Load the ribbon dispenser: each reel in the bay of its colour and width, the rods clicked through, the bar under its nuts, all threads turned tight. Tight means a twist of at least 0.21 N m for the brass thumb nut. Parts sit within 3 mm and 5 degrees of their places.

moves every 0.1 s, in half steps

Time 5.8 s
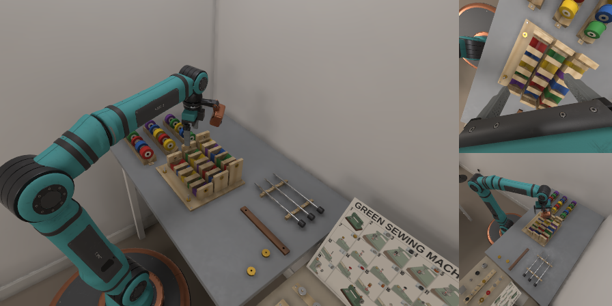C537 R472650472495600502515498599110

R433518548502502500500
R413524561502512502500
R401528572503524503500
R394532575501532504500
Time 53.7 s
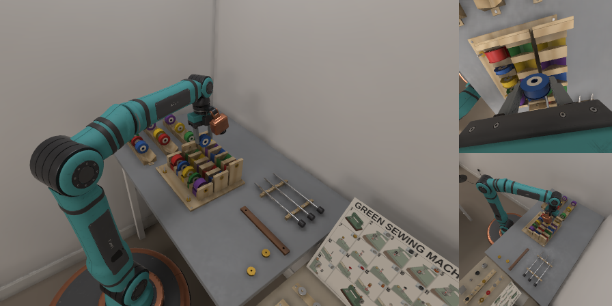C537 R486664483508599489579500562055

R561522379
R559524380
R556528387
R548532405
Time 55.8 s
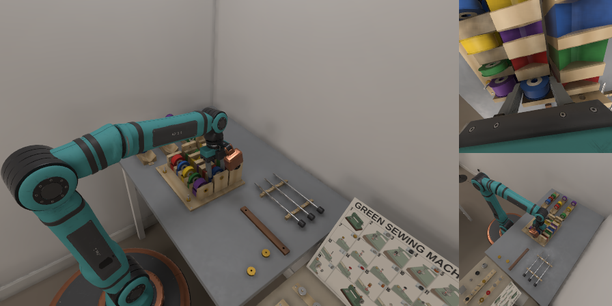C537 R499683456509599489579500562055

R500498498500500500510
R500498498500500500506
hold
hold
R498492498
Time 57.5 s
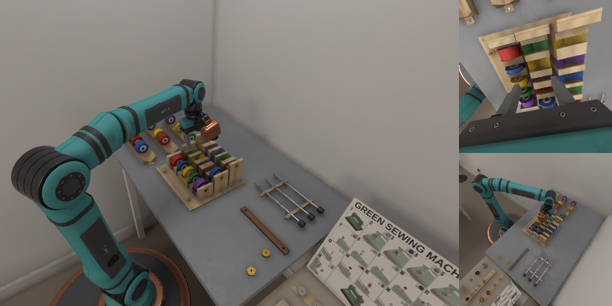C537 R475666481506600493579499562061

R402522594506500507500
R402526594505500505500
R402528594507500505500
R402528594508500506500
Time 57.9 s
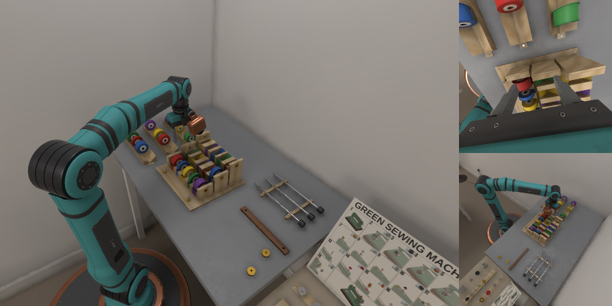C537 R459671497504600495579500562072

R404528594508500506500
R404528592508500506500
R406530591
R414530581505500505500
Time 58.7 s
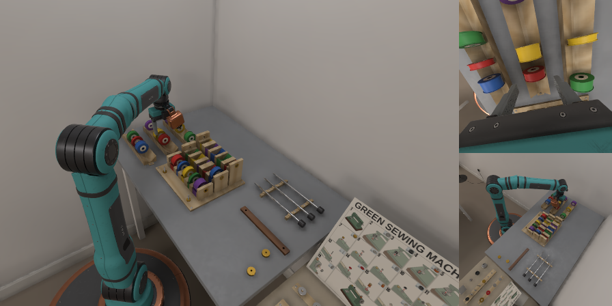C537 R433680523500600500579500562072

hold
hold
hold
hold
R498510498
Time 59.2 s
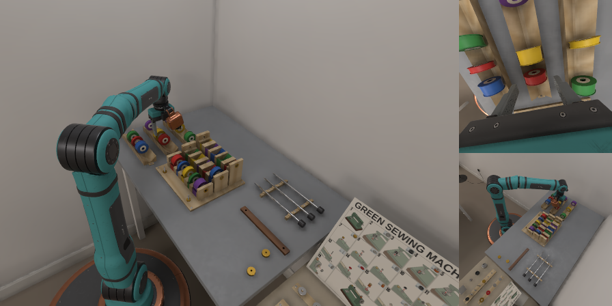C537 R433681523500600500579500562072

R498524498
R497542497
R499554496
R499548496
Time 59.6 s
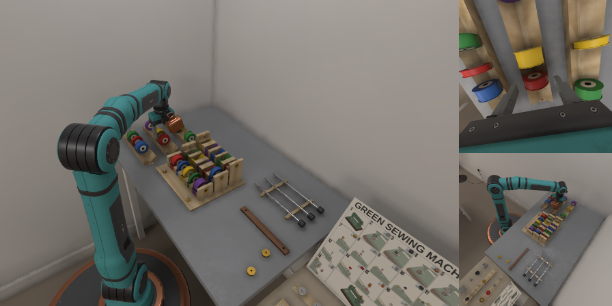C537 R433687523500600500579500562072

R500536498
hold
hold
hold
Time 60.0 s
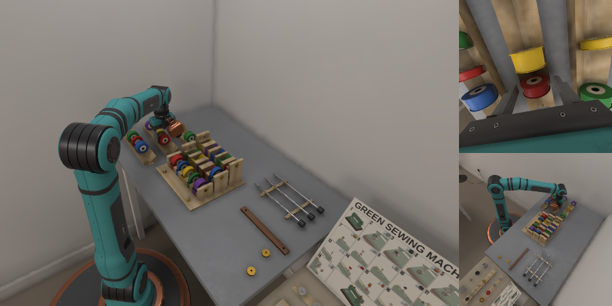C537 R433692523500600500579500562072

R498498498500500500476
hold
hold
hold
R499496496
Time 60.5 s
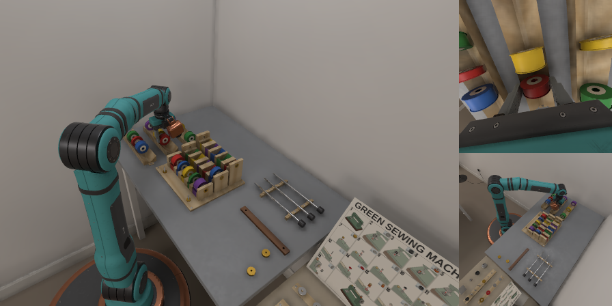C537 R433692523500600500579500562055

R499486496
R499470496500500500490
R500440498
R503414495
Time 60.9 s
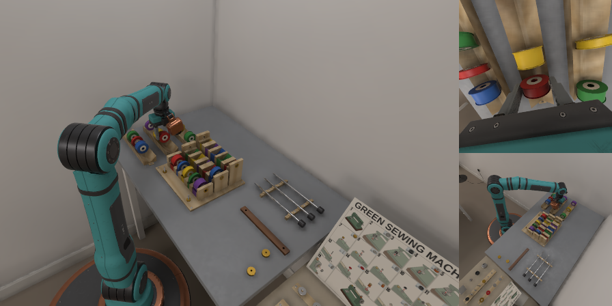C537 R433688523500600500579500562055

R518396480
R538392461
R561408437
R578430421
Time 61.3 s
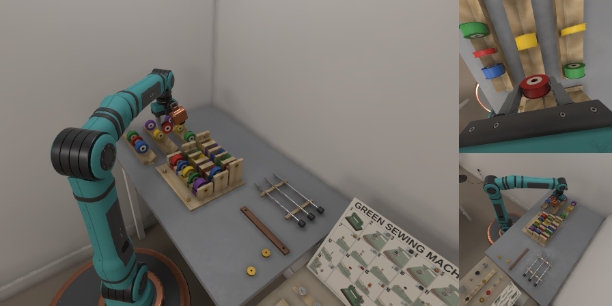C537 R440670516499600500579500561055

R590458408
R595476403
R597492402
R599502402
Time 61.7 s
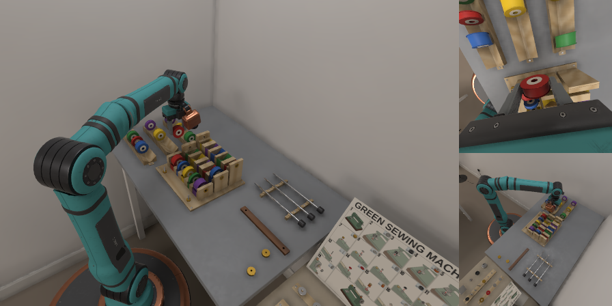C537 R456666501499600500579501562055

R599510402
R600512399
R600516399
R598516400
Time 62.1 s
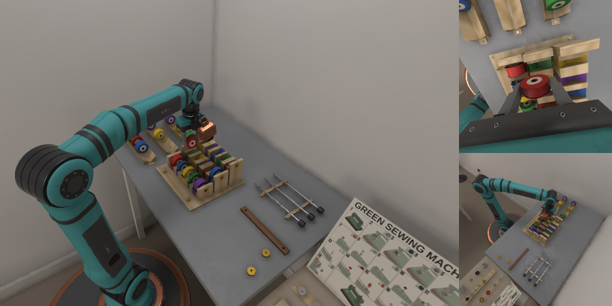C537 R470668487499600501579501562055

R597518402
R593520405
R583520415
R568520431
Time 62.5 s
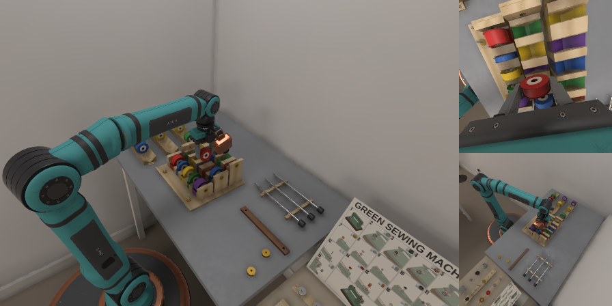C537 R488672469499600501579501561055

R545518455
R525516474
R510512490
R503506495500500498500
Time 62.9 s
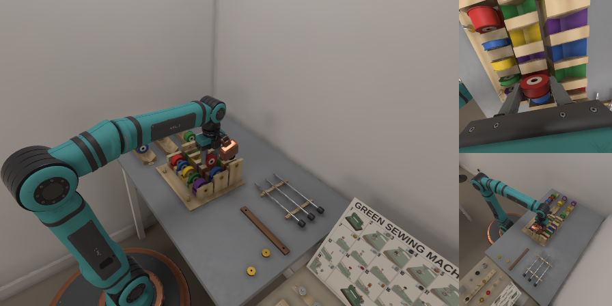C537 R492674465500600500579500561055

hold
hold
hold
R498510500
R498524500
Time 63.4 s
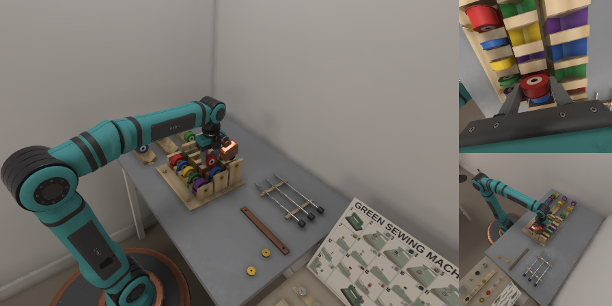C537 R492675465500600500579500562055

R498536500
R498538498
R498532498
R498524498
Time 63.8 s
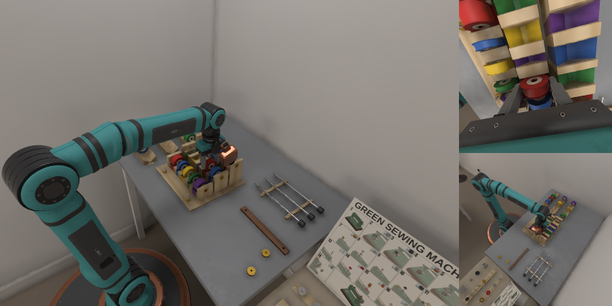C537 R492681465500600500579500562055

R498514498
hold
hold
hold
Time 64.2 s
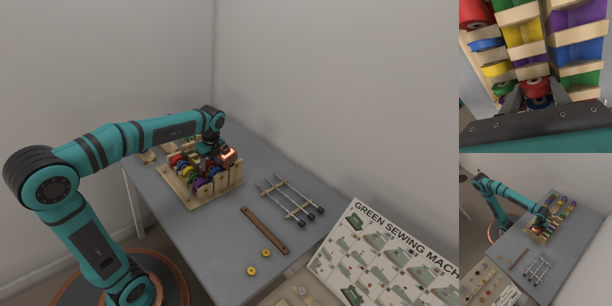C537 R492683465500600500579500562055

R500498498500500500510
R500498498500500500506
R500496498
R498486500
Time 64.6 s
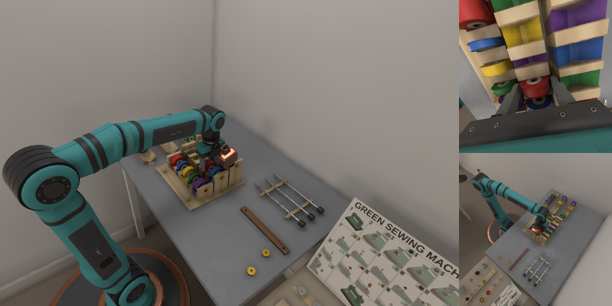C537 R492683465500600500579500562061

R498472498
R498448498
R496428501
R481422517
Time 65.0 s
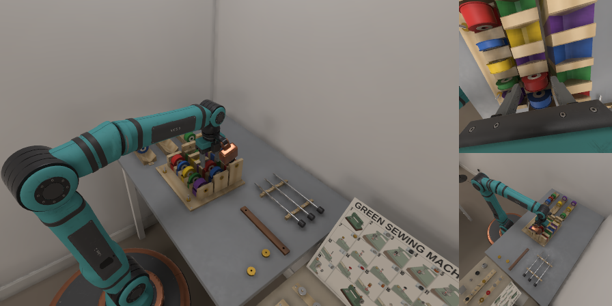C537 R492676465500600500579500561061

R461430538
R439452563
R420472582502500502500
R410488592505500503500
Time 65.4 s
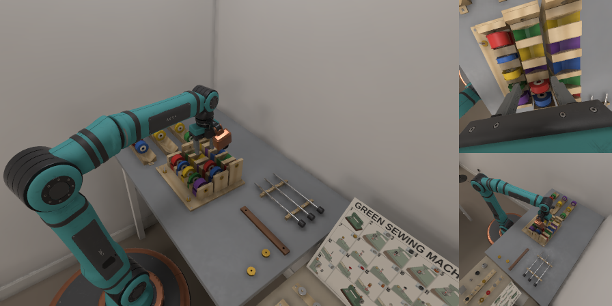C537 R486668472500600500579500561061

R405500596505500505500
R405506597505500505500
R405510597505500505500
R405514597505500505500
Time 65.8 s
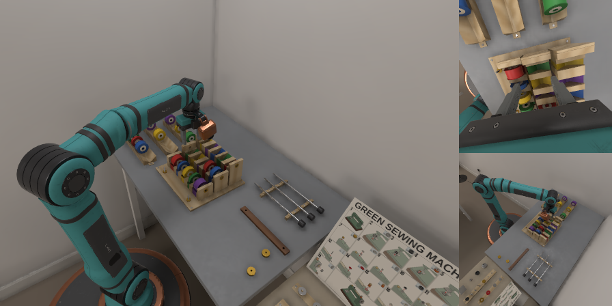C537 R469668491499600502579500561061

R405514596505500505500
R405516596505500505500
R405514597505500505511
R405514597
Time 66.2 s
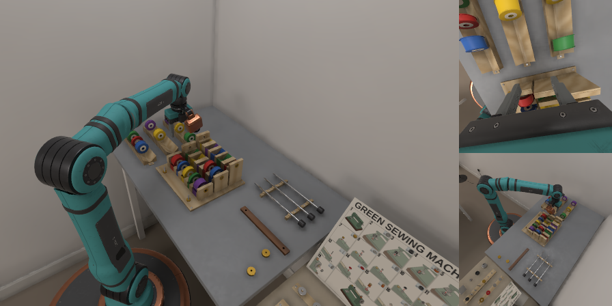C537 R453670507497600505579500561062

R405516596505500503500
R405516596505500503500
R405516596507500505500
R405514597
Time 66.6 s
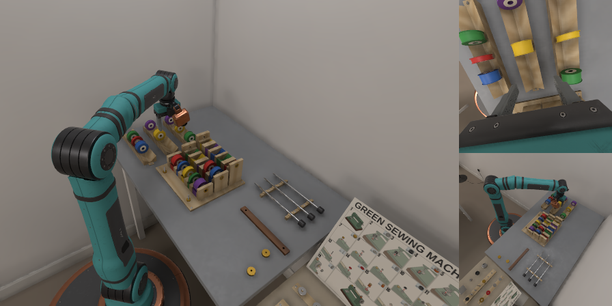C537 R438673523495600506579500561072

R405514597505500505500
R407514597505500505500
R408516593505500505500
R417516585505500505500
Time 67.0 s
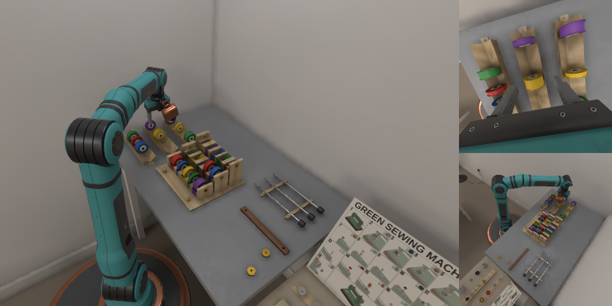C537 R422676540493599509579500561072

R425514575
R437514564505500503500
R446516553
R465516535
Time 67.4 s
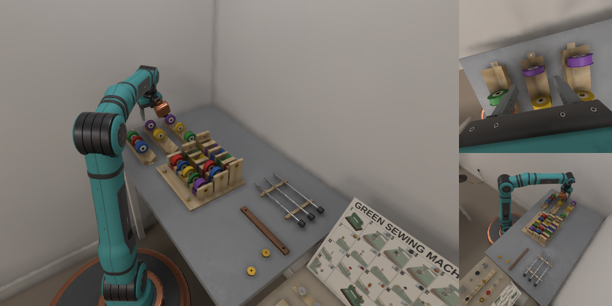C537 R411679552492599511579500561072

R481516517
R493510504
R498504498
hold
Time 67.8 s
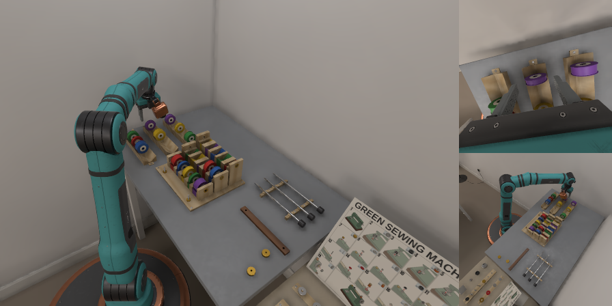C537 R409681554492599511579500561072

hold
hold
R500508498
R500522498
R499542496500498500500
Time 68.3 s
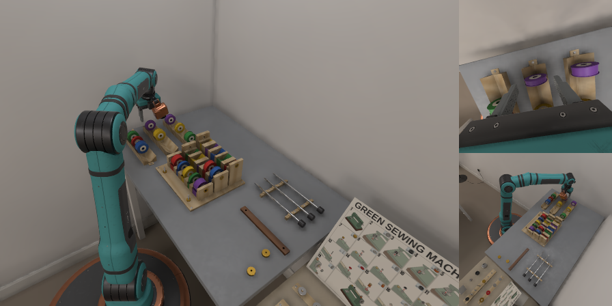C537 R409683554491599511579500561072

R499554496
R499548496
R499534496
hold
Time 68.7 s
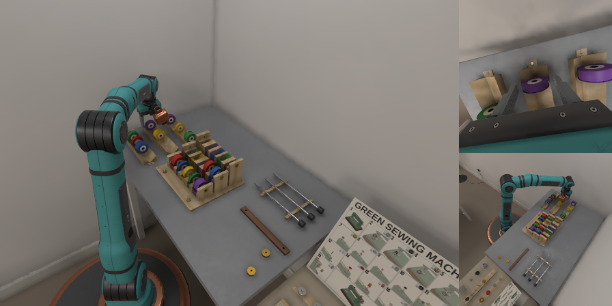C537 R409691554491599511579500562072

hold
hold
R498498498500500500476
hold
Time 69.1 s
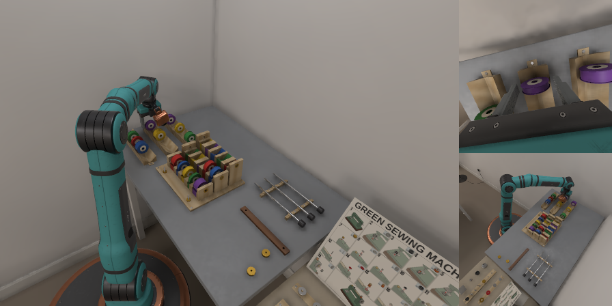C537 R409692554491599511579500562059

hold
R500498498
R500496498
R500486498
R500470498500500500490
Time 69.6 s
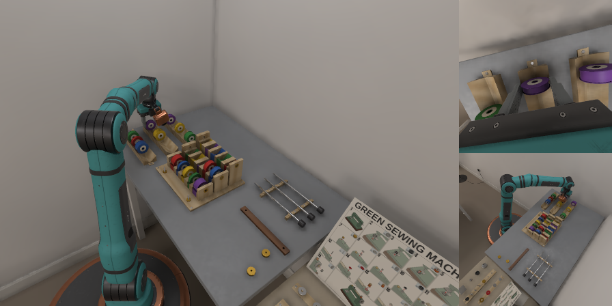C537 R409692554491599511579500562055

R501438496
R508412488
R527400467
R549402446
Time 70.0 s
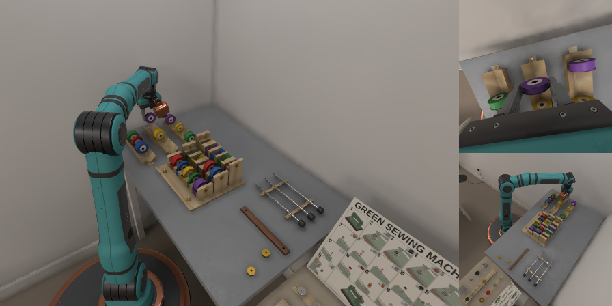C537 R410680552491599511578500562055

R571422422
R582444410
R592466401
R596480398
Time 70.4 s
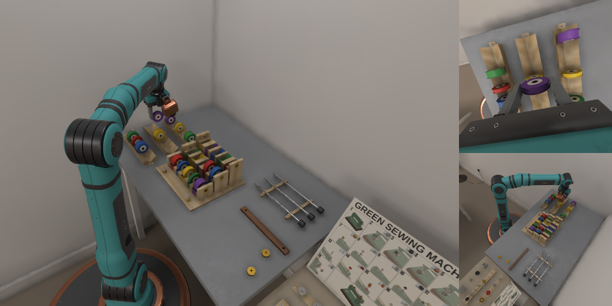C537 R423669539491599511579500562055

R595490396
R595496396
R597498396
R597498396
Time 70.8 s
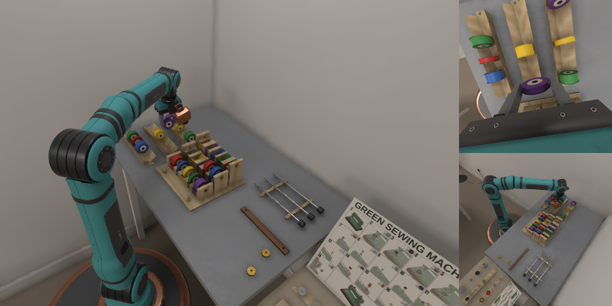C537 R442668520490599511578500562055

R597498396
R597500394
R597500394
R597500394
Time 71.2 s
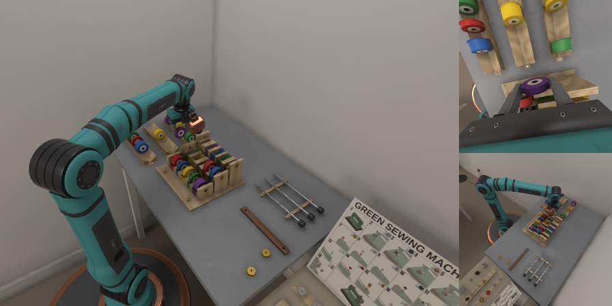C537 R458668502490599512578500562055

R597500396
R597502396
R598506398
R594510399
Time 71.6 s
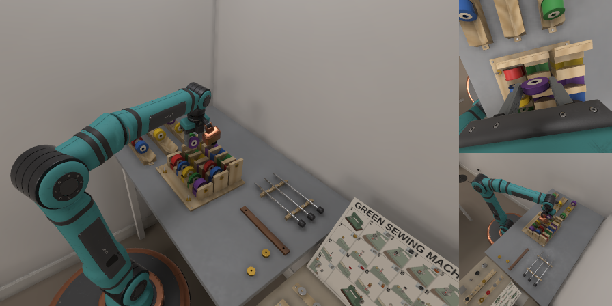C537 R475669485490599512578500562055

R581518414
R564524430
R540526458
R518524480
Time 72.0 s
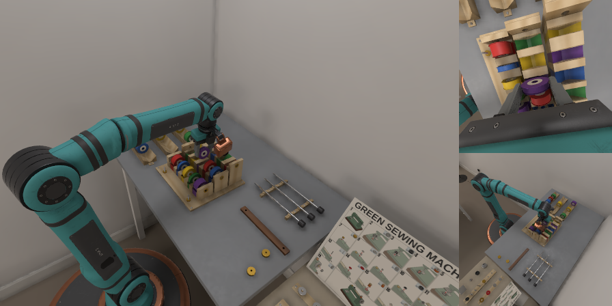C537 R485673475491599511579500562055

R505516493
hold
hold
hold
hold
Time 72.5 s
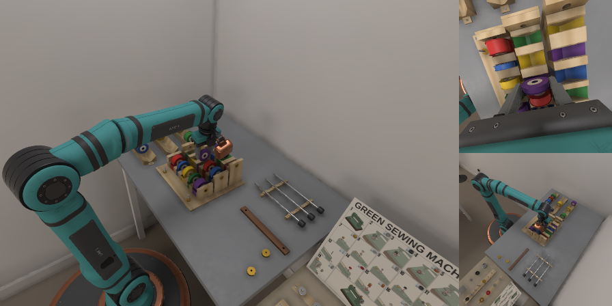C537 R485675474491599511579500562055

R500510498
R500522498
R500534498
R500538498
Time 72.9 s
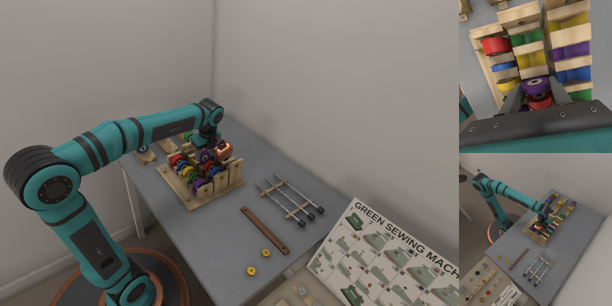C537 R485679474491599511578500562055

R498534498
R498526498
hold
hold
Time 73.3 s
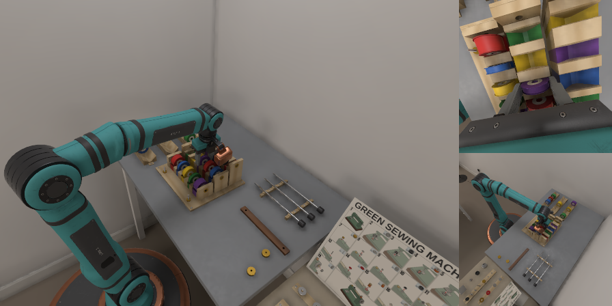C537 R485683474491599511579500562055

R500500498
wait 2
R500500500500500498510
R498500500500502498506
hold
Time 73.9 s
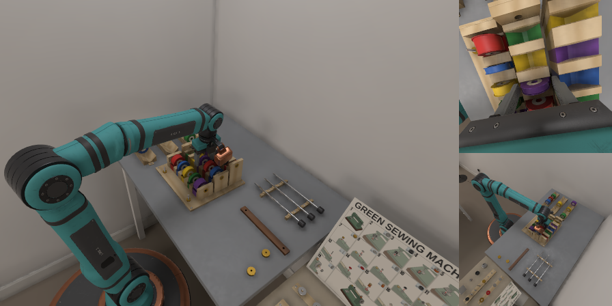C537 R485683474492599511579500562062

R498498498500500500500
R500490498
R500480498
R500460498
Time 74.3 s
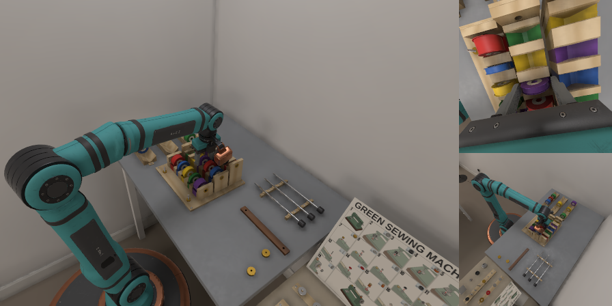C537 R485682474491599511579500562061

R498436498
R489422507
R472422523
R451440546
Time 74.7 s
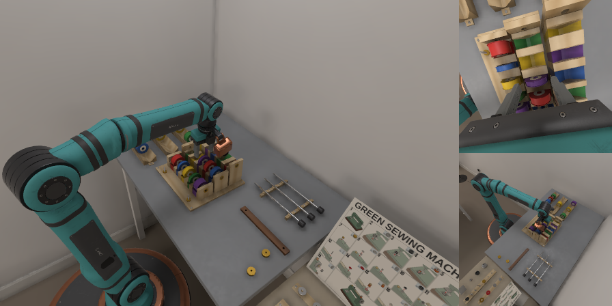C537 R484671476492599511579500562061

R429464567498500498500
R414486581495500497500
R407502587495500495500
R405512587495500495500
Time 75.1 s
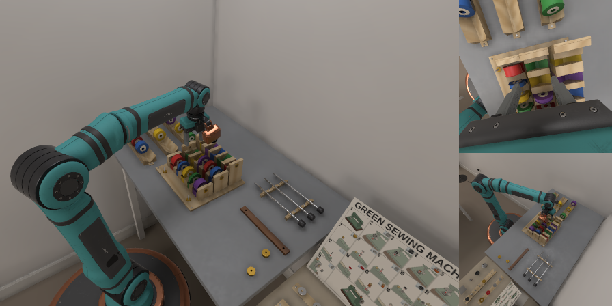C537 R471667488494599508579500562061

R405518589495500497500
R405520589495500497511
R405520589
R404520590498500498500
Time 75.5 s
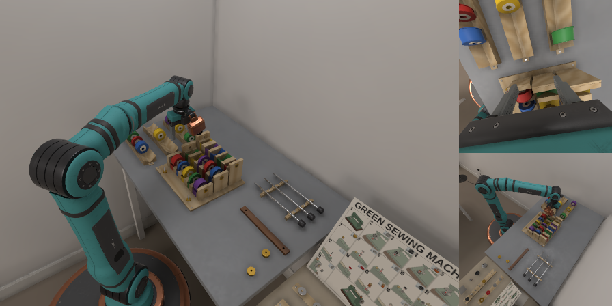C537 R456671503496600505579500562072

R405520587498500498500
R405522589495500497500
R405522587495500497500
R410520584495500497500
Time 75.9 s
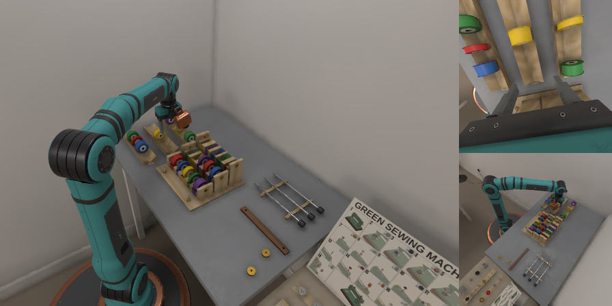C537 R440674518499600502579500561072

R419520576495500497500
R431518565
R441520555
R456518539
